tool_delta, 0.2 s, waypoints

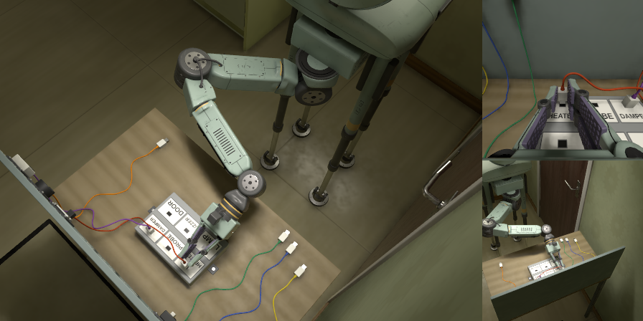R -97 1161 287, -64 35 -68, -73 0 69, 17. Camera 1250, 3 90 44, 100 -3 0

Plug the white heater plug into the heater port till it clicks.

R489499504500500500483
